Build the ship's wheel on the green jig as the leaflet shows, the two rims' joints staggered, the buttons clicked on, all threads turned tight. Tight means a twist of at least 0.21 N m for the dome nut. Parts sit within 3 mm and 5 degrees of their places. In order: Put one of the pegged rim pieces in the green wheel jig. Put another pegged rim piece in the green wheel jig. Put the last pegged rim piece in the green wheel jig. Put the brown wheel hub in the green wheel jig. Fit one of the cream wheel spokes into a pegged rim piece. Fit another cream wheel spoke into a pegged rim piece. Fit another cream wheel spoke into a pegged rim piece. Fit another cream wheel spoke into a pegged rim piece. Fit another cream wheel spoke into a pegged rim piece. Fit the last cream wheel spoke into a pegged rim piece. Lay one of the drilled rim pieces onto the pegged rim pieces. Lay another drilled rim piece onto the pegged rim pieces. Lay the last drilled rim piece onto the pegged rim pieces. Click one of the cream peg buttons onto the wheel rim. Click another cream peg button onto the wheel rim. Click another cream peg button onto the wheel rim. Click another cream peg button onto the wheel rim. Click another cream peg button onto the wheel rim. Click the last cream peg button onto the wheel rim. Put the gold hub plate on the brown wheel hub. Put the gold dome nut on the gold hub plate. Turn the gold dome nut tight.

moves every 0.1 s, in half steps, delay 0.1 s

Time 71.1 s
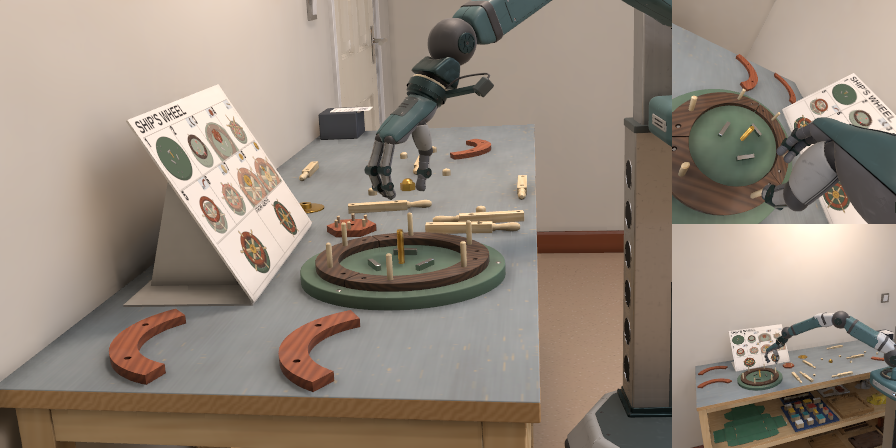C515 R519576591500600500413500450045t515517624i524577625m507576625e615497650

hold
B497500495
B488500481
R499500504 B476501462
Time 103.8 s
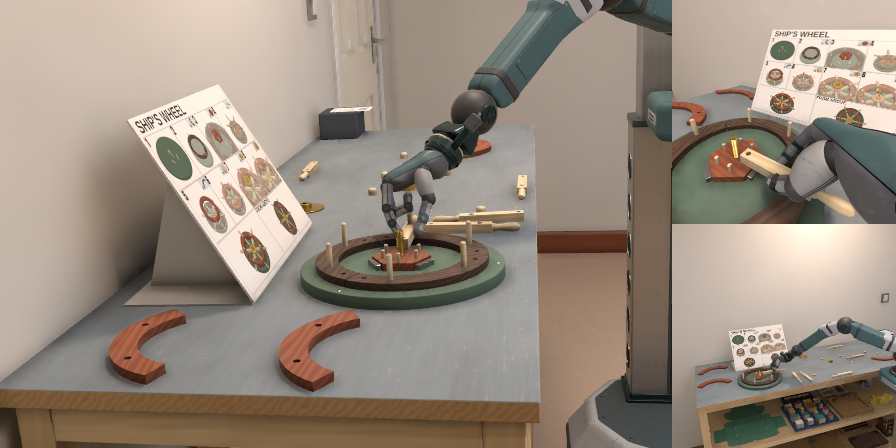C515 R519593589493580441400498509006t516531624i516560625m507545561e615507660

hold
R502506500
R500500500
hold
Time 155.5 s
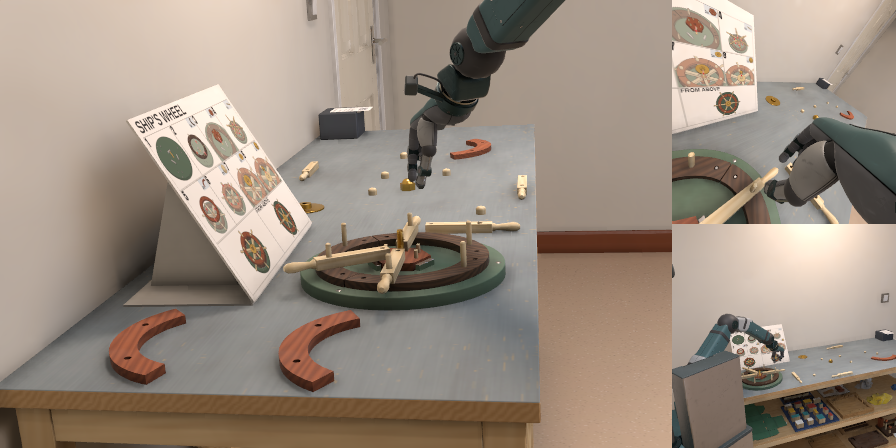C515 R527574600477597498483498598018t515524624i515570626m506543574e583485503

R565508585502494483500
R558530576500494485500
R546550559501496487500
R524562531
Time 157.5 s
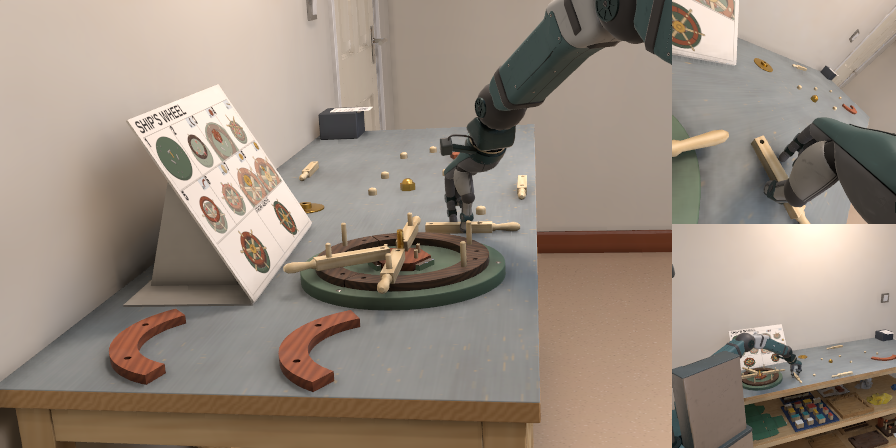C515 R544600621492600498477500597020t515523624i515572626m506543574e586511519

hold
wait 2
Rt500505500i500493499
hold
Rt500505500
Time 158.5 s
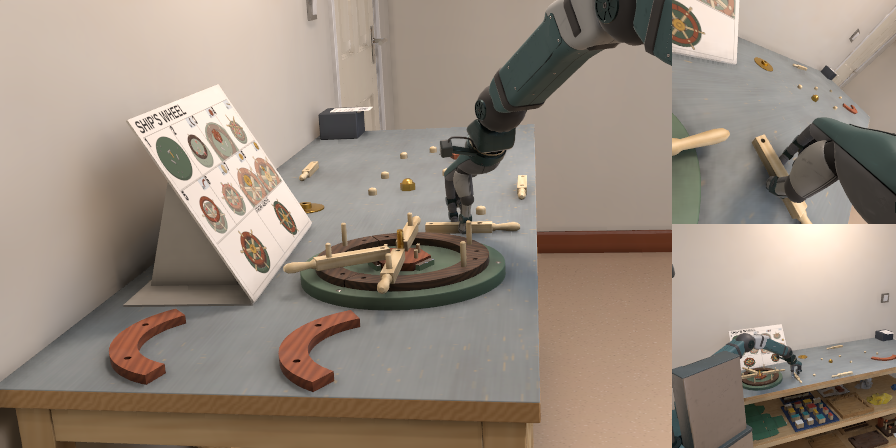C515 R544601621492600498477500597010t515529624i515564625m506543574e585511520

Rt500504499i501496499m500500499
Rt500508498i501492498m500500497
Rt501510498i502490497
R500480500i501491497m500500497
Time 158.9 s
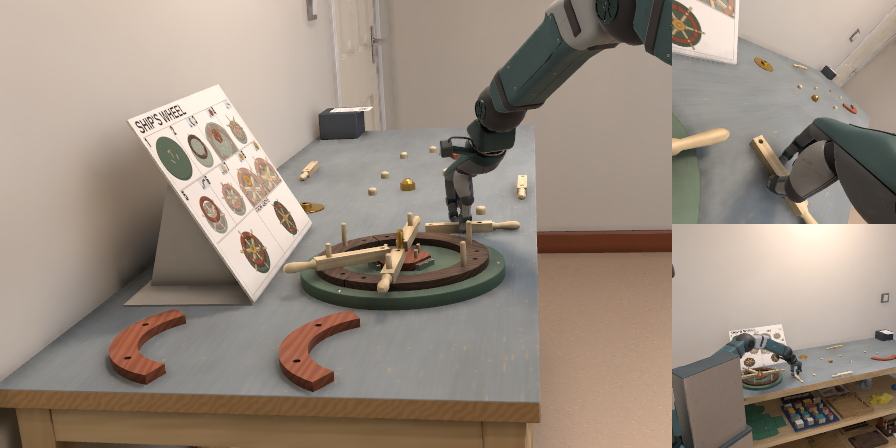C515 R544601621492600498477500597007t515531624i516562625m506543573e585511520

R500446500t501509497i501491497m500500497
R499414496m500500497
R498400492m500500497
R493406473500498500500t502509498m500500497
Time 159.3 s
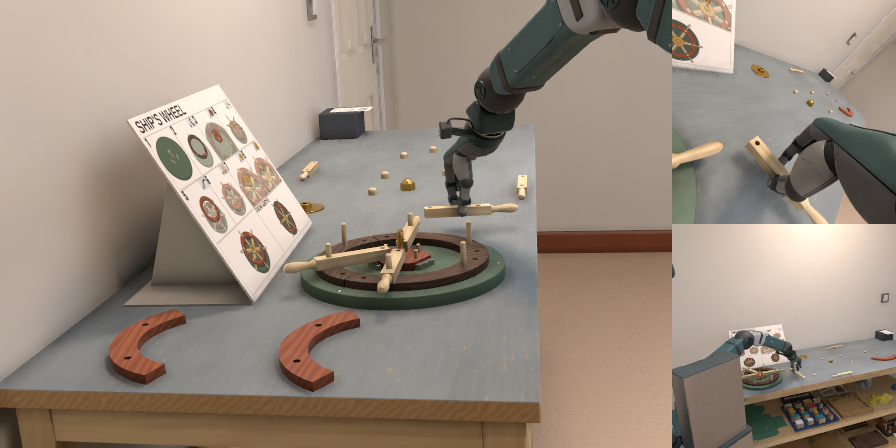C515 R543588620491600498477500597006t515532624i516561625m506543569e586503516

R488424443500494498500
R481450418500490498500m500500497
R478476405500488498500
R474494397500488498500
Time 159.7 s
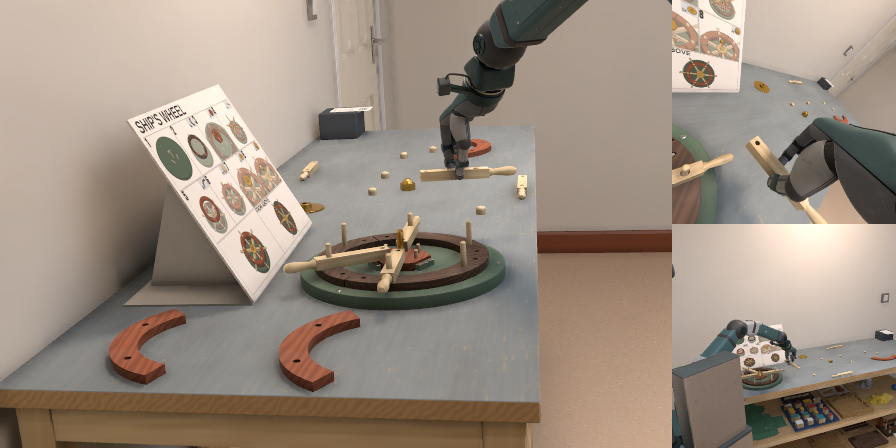C515 R541575610492600498473500596006t515531624i516561625m506544566e587490508

R474500395500488498500m500501498
R473500393500486498500
R474500395500486498500
R478508413500488498500
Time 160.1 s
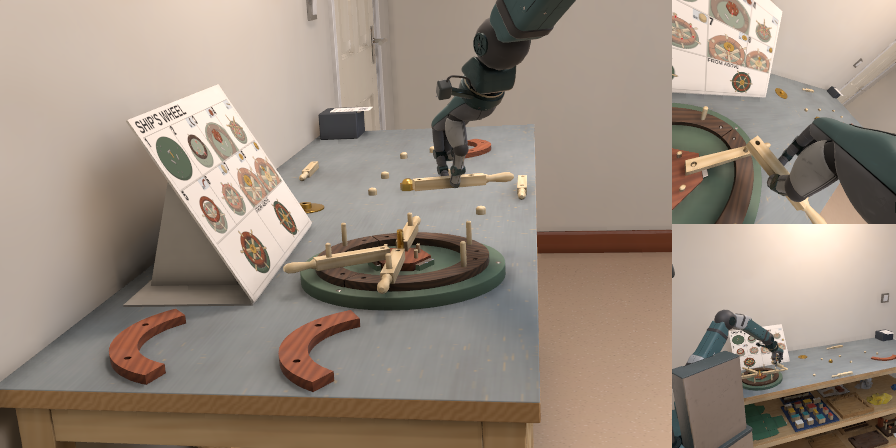C515 R536574588493600498464500593006t515531624i516561625m506544563e587477496

R485524440498492499500
R490532469498496499500
R493528489
R497518497
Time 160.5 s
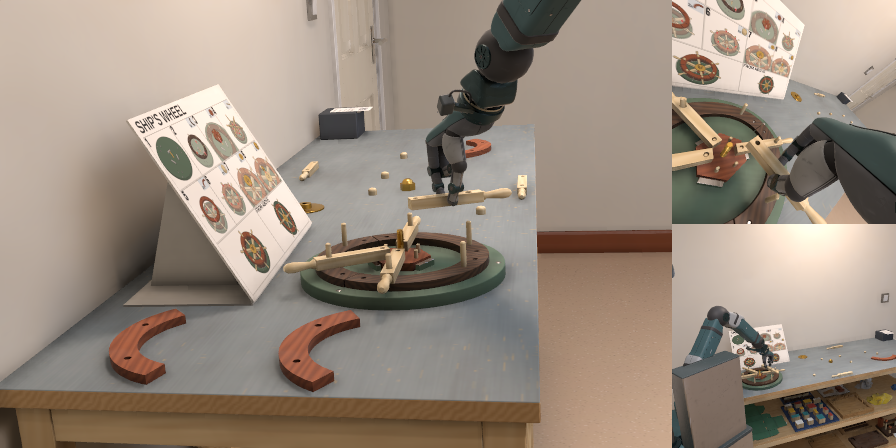C515 R533578575494600497458500591006t515531624i516561625m506545563e587473490

R500510498
R500506500500500500500
hold
hold
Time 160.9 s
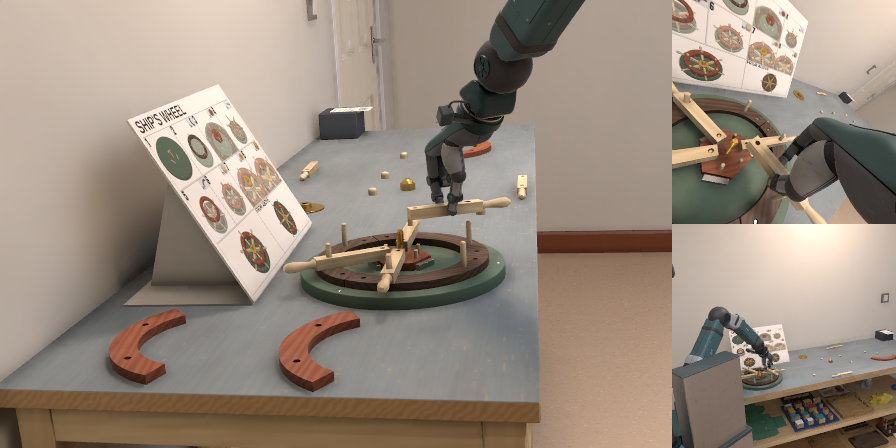C515 R533581574494600497458501591006t515531624i516561625m506545563e586474491

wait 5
R500502498501498498500
R500502498501494498500
R500502498503492495500
R500502498503492495500
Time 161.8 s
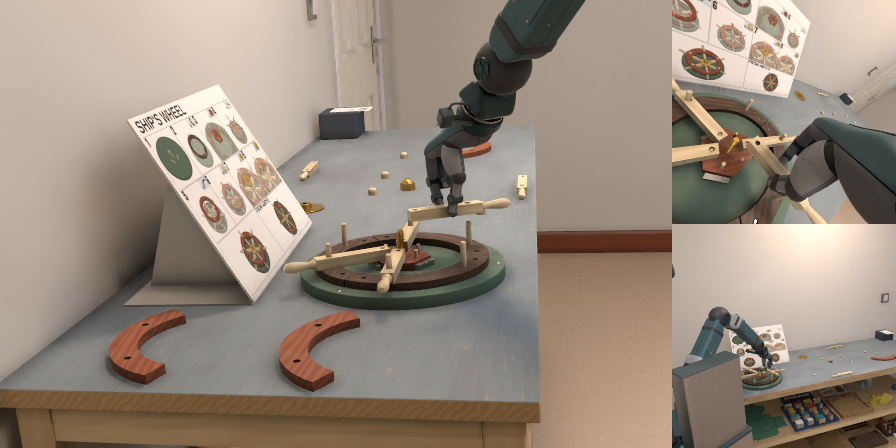C515 R533581574495600497457500590006t515531624i516561625m506545563e586474491

R500502498503492495500
R500504498503494495500
R500512498501496498500
R500520498t503510498i501492498
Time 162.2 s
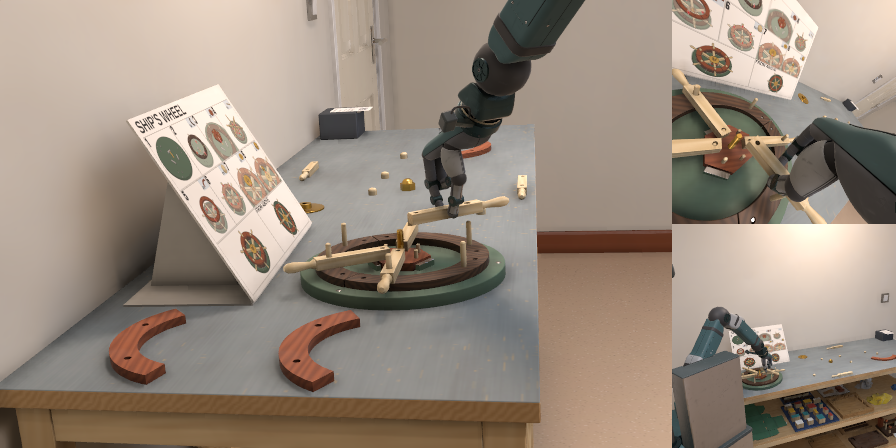C515 R533582574499600499452500587006t515531624i516561625m506545563e585474491

R500520500
R500514500
R500508500
R500506500
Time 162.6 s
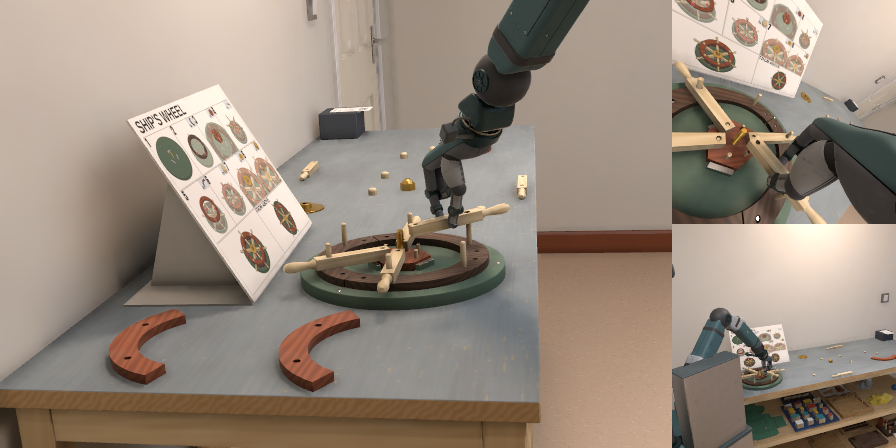C515 R533585574499600499451500587006t516532624i515562625m506545563e585476493

hold
hold
hold
Rt501508497i502490497
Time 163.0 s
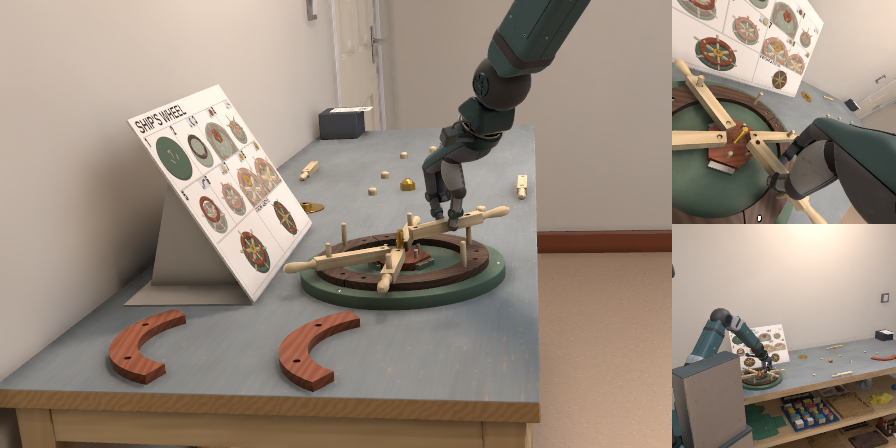C515 R533586574499600499451500587006t516532624i515562625m506545563e584476493

hold
hold
R500502498502498500500
R500504498501496498500
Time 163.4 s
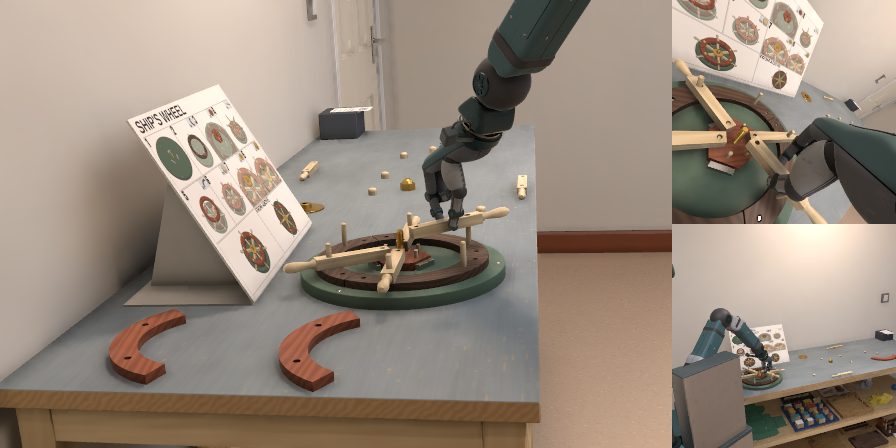C515 R533586574499600499451500587006t516532624i516561625m506545563e584476493

R500506498501494498500
R500508498503494497500
R500516498
R500522498
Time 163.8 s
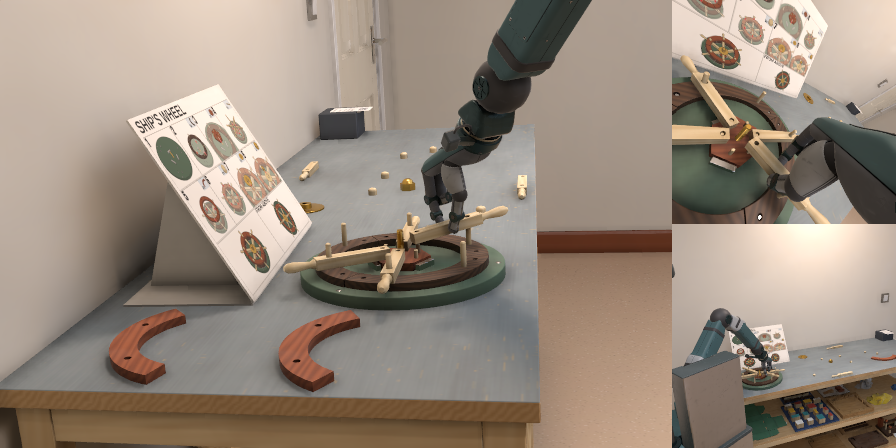C515 R533588574501600501448499585006t516532624i516561625m506545563e584477493

R498524500
R498520500
R500514500
R500512498
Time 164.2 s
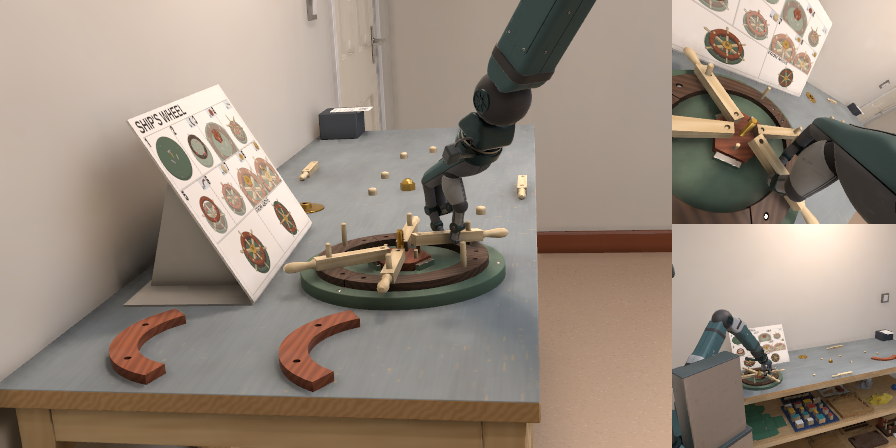C515 R533592574501600502448499585006t516532624i516560625m506545563e583478495

hold
hold
hold
R500496500
R500486500
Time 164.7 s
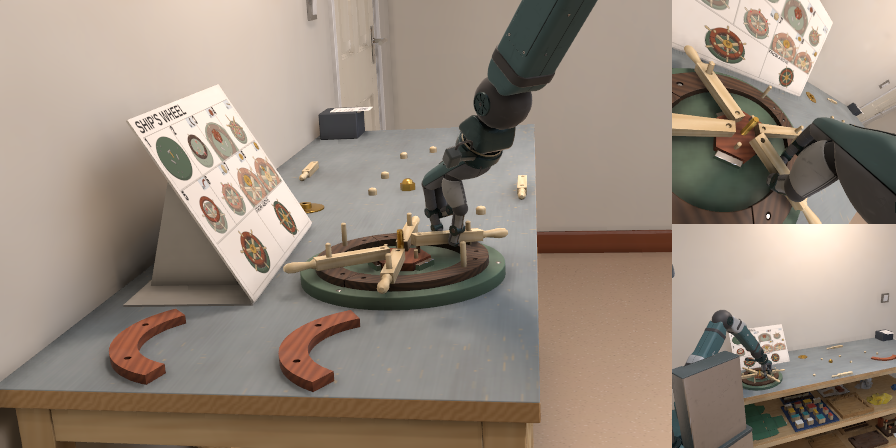C515 R533592574501600502448499585006t517532624i516560625m506545563e583479495

R500482500
R500484500
R500492500
R500496500
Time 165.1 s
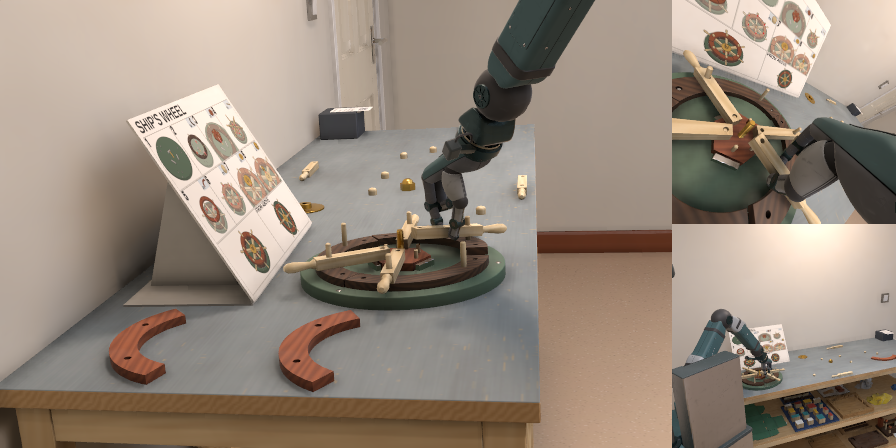C515 R533590574501600502448499585006t516532624i516560625m506545563e583477494

R500496500
hold
hold
hold
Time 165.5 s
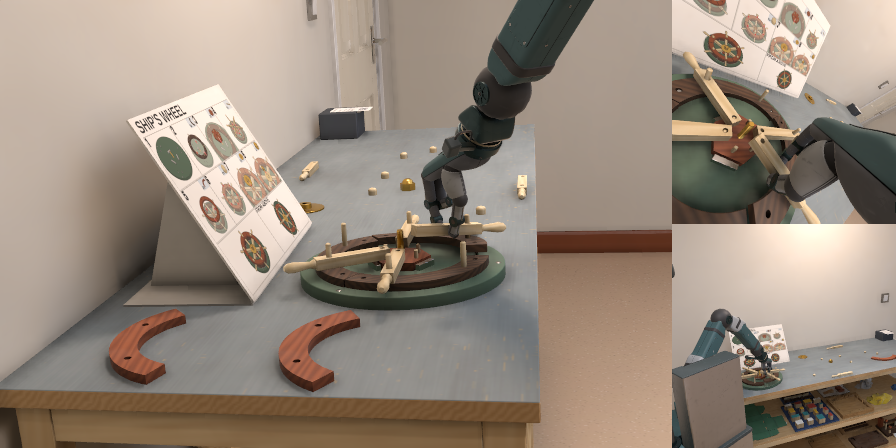C515 R533589574501600502448499585006t516532624i516560625m506545563e584477494

hold
R500500500499504502500
R500502502497506503500
R501502504495508503500
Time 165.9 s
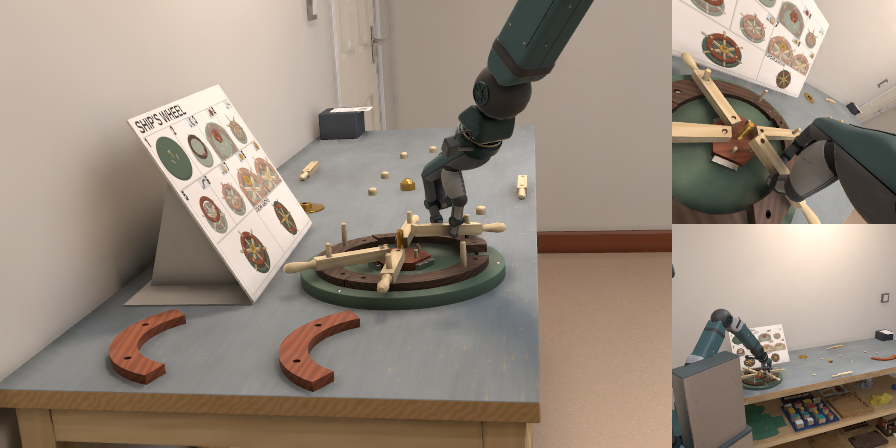C515 R533589574500600501449499586006t516532624i516560625m506545563e584477494

R501502504495508503500
R500502502495510505500
R500504502497508505500
R500512502499504502500
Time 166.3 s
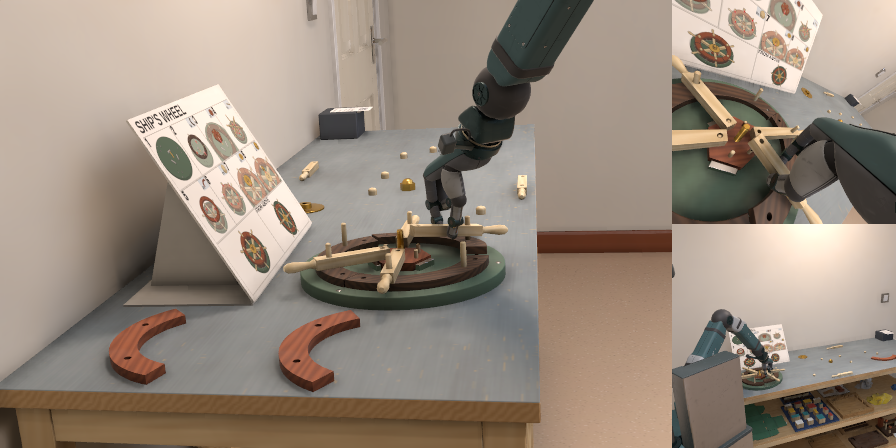C515 R533590574497600497455501589006t516532624i516560625m506545563e583478495

R500520502
R500520500
R500516500
R501514498
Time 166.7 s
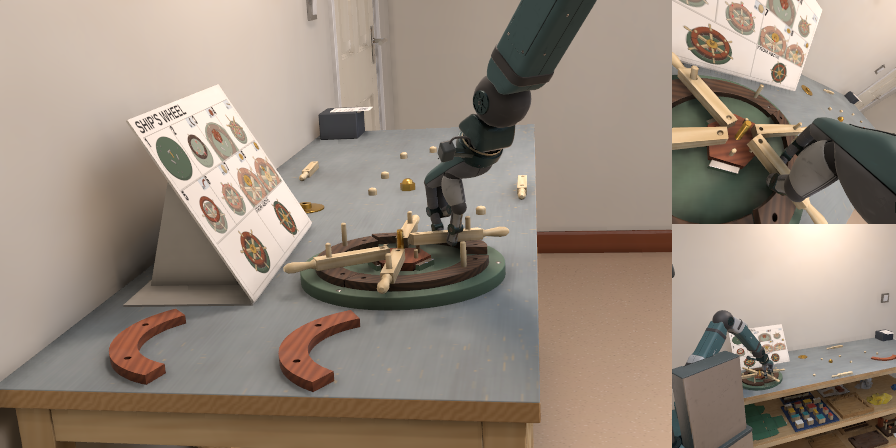C515 R533592575496600497456501590006t517532624i516560625m506545563e583479496

R500514500
hold
hold
R500502500t499507498
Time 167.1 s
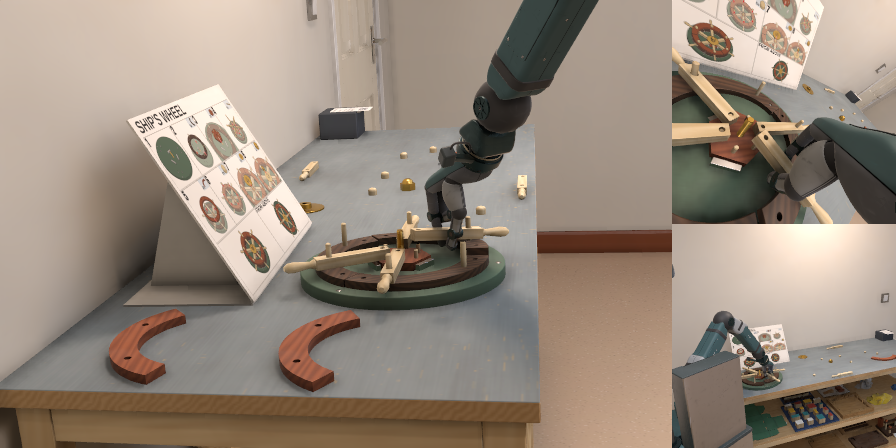C515 R533595575497600497456501590000t517535623i517556624m506544563e582480497

hold
hold
hold
R500480500i500496499
